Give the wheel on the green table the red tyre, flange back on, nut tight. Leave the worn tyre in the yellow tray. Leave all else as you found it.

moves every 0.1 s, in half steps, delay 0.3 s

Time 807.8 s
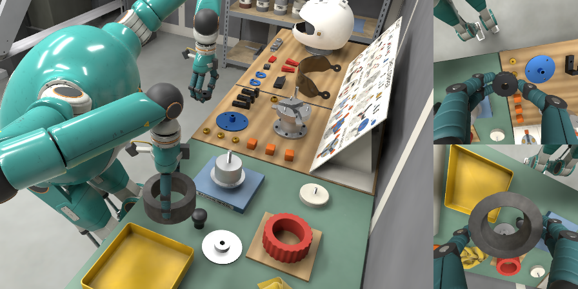C539 R479651390500600500497500600110t500436647i512563647m488564647e416600351 L496656504500600500559500581034t500526645i512475646m488475646e493577577

R472580457498500498500e461494514
R486572477
R493552493
R498526498
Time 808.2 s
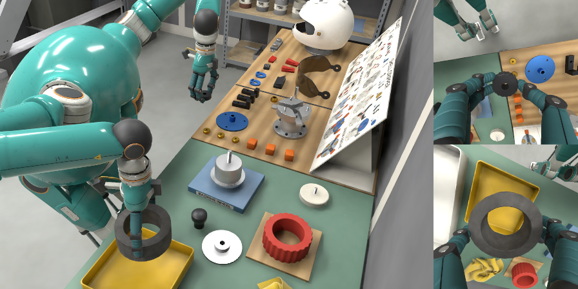C539 R467661373499600500497499600110t500435646i512563647m488563647e395598355 L496656504500600500559500581034t500526645i512475646m488475646e493578577

hold
hold
hold
R496522498
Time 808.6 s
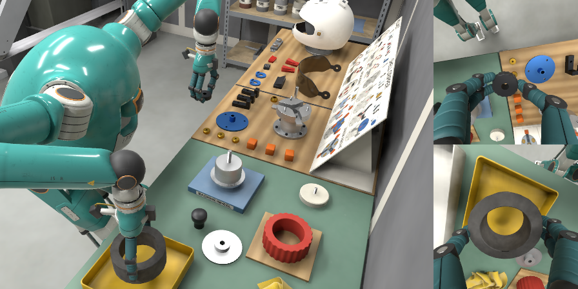C539 R465673370500600500497500600110t500435646i512562647m488563647e393597356 L496656504500600500559500581034t500526645i512475646m488475646e493578577

R490546497
R490554499
R498546500
R500536500
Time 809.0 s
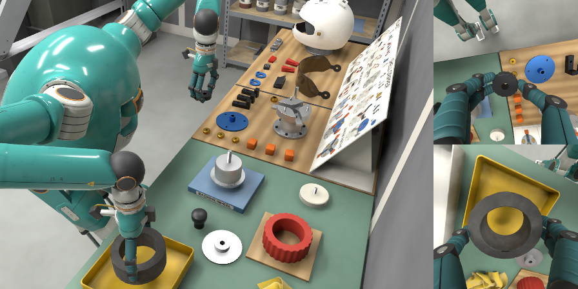C539 R464675370501600499497501600110t500435646i512562647m488563647e393597356 L496656504500600500559500581034t500526645i512475646m488475646e493578577

R500526500t500520502i500484502m500484502
R500512500t500507501i500495501m500495501
R500500500t500499500i500501500m500501500
Rt500498500i500502500m500502500
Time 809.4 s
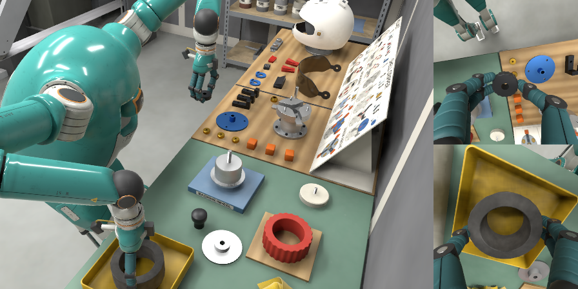C539 R463686369500600500497500600110t500435646i512562647m488563647e397597355 L496656504500600500559500581034t500526645i512475646m488475646e493578577

Rt500497500i500503500m500503500
Rt500497500i500504500m500504500
Rt500493500i500508500m500508500
Rt500495501i500507500
Rt500496500
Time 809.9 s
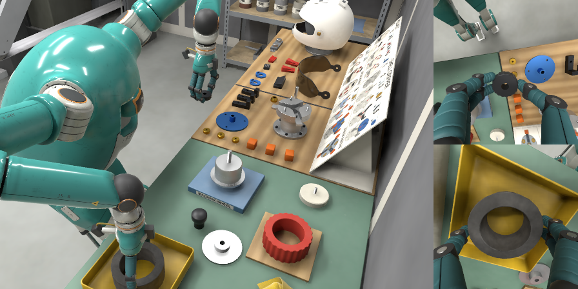C539 R463687369500600500497500600119t500430645i512567647m488567647e397597355 L496656504500600500559500581034t500526645i512475646m488475646e493578577

R498500500t500499500
hold
hold
hold
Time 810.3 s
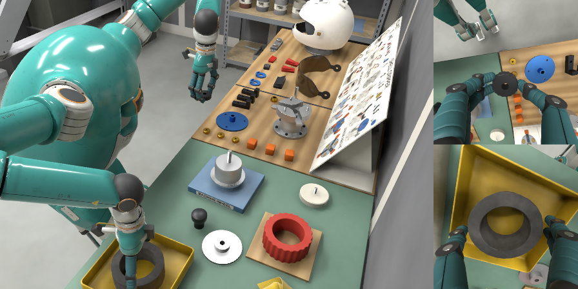C539 R463687369500600499497501600126t500425646i512574647m488574646e397597355 L496656504500600500559500581034t500526645i512475646m488475646e493578577

R500476500
R500450500e479502506
R504432500
R517426504
R548440513
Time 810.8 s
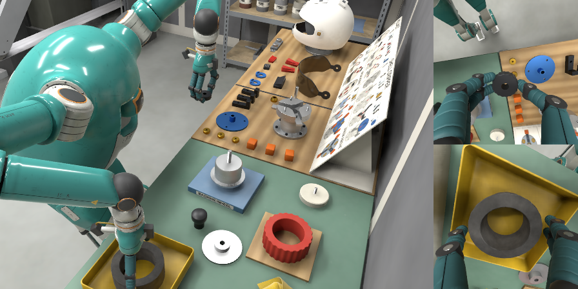C539 R463685369500600500497501600126t500424645i512574647m488574647e396597355 L496656504500600500559500581034t500526645i512475646m488475646e493578577

R581464522
R599486526
R601496528
R602500530
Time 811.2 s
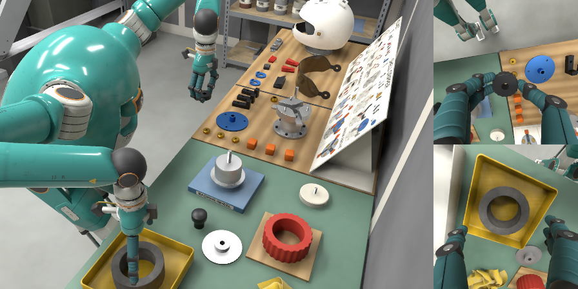C539 R468671371501600499497501600126t500424645i512574647m488574647e396598355 L495656504500600500559500581034t500526645i512475646m488475646e493578577

R602500530500500500500
R601500528
R601500528e602522516
R601500528
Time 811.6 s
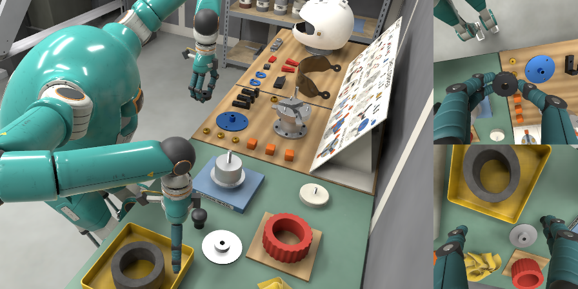C539 R490669377500600500497500600126t500424645i512574647m488574647e420603350 L496656504500600500559500581034t500526645i512475646m488475646e493578576

R602500530
R602500530
R603500528
R601500528
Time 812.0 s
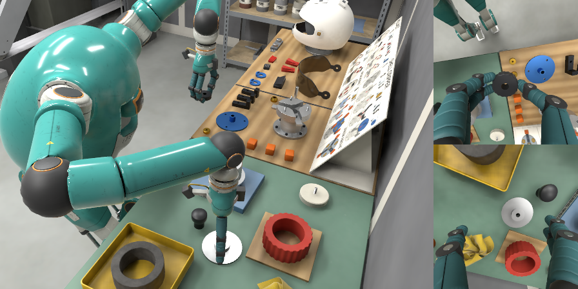C539 R512669382500600500497500600126t500424645i512574647m488574647e444609353 L496656504500600500559500581034t500526645i512475646m488475646e493578576

R601500528e585512562
R599506528e581510570
R591514525e574508573
R562526516e547514552
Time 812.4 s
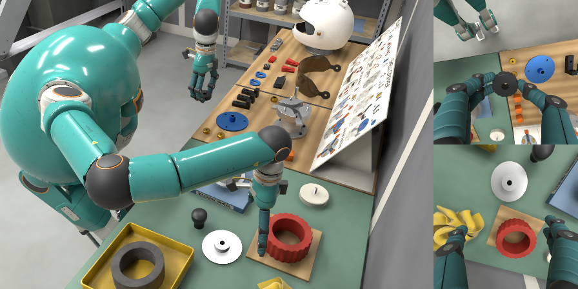C539 R534669389499600500497500600126t500424645i512574647m488574647e465614363 L496656504500600500559500581034t500526645i512475646m488475646e493578576

R533532507
R512524501
hold
hold
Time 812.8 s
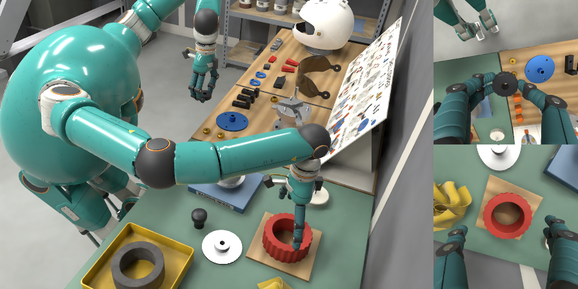C539 R553672394499600501497499600126t500424645i512574647m488574647e480616378 L496656504500600500559500581034t500526645i512475646m488475646e493577577

hold
R494514503
R486528505
R488536503
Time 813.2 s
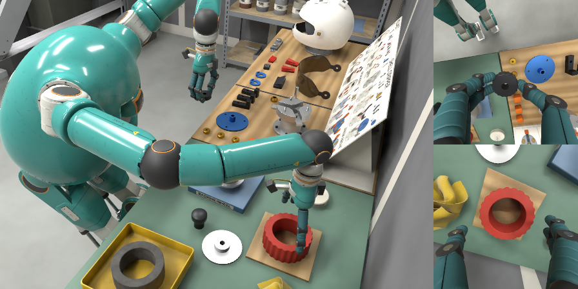C539 R554675394500600500497500600126t500424645i512574647m488574647e481618379 L496656504500600500559500581034t500526645i512475646m488475646e493578577

R494538501
R500536502
R500532502
R500518500
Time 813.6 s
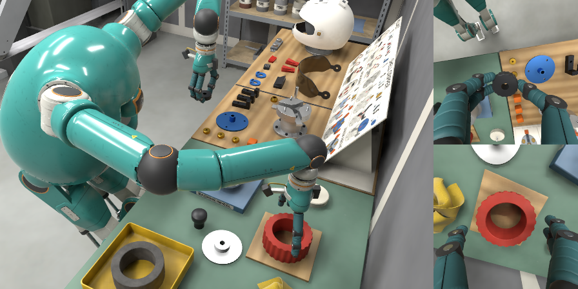C539 R552680395500600500497500600126t500424645i512574647m488574647e480620377 L496656504500600500559500581034t500526645i512475646m488475646e493578577

hold
hold
Rt500505500i500496500m500496500
Ri500495500m500495500
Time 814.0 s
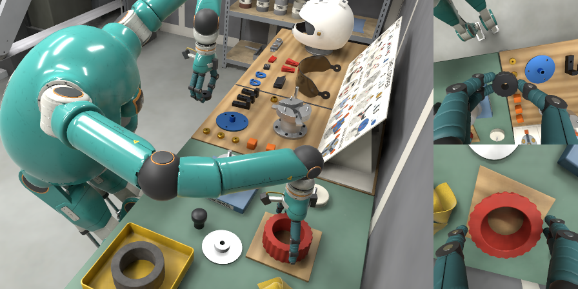C539 R552686395500600500497500600126t500424645i512574647m488574647e480623377 L496656504500600500559500581034t500526645i512475646m488475646e493578577

Rt500505500i500495500m500495500
Rt500504500i500496500m500496500
Rt500504500i500496500m500496500
Rt500503500i500496500m500496500
Rt500498500i500496500m500496500
Rt500503501i500498500m500497500
Rt500514503i500491502m500490502
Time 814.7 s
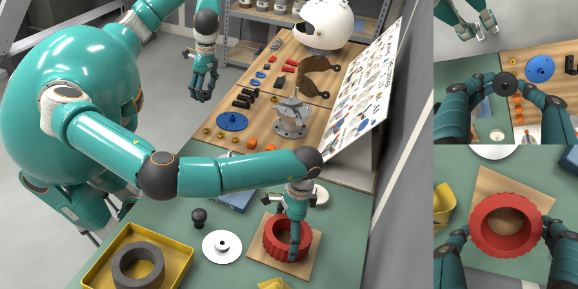C539 R552686395500600500497500600116t500431645i512564647m488565647e480623377 L496656504500600500559500581034t500526645i512475646m488475646e493578577

Rt500526504i500484503m500484503
Rt500528503i500480503m500480503
Rt500528502i500479502m500478502
hold
Ri500478502
hold
R500498500
R500480500
R500456500
R500424500
R500400500e496452504
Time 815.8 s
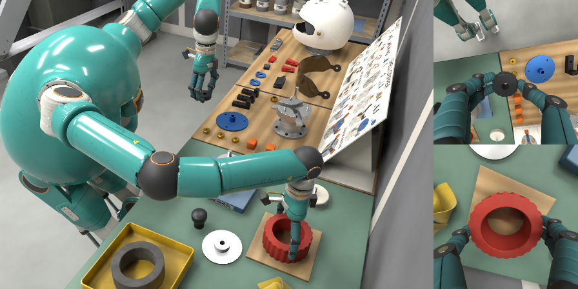C539 R552686395500600500497500600112t500435646i512563647m488564647e480623377 L496656504500600500559500581034t500526645i512475646m488475646e493578577

R500388502e499446510
R495390509e499446512
R479408530
R461430554
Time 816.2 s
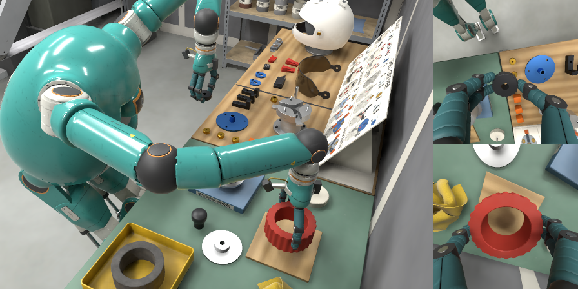C539 R552672395500600500497500600112t500435646i512563647m488564647e480617377 L496656504500600500559500581034t500526645i512475646m488475646e493578577

R445458576
R436482587
R435494589
R435498589
